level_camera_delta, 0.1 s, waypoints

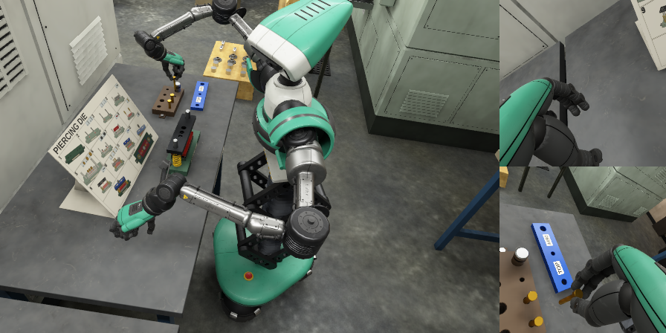R -226 810 1298, 4 100 4, 77 -6 63, 5, tips 15 36 124, 24 57 126, 6 54 125, -10 42 56, -22 42 51. L -220 846 563, 0 100 0, 99 0 14, 54, tips 15 -12 124, 24 -81 126, 6 -82 126, -10 -40 66, -21 -39 59. Base. Camera 1849, 8 70 71, 99 -11 0

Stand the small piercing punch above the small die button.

R506498475500490500495t501513496i498491497m500495498r501499501l500500500 L500499500501501500501t500501500i500500500m500500500r500500500l500500500 B500500500
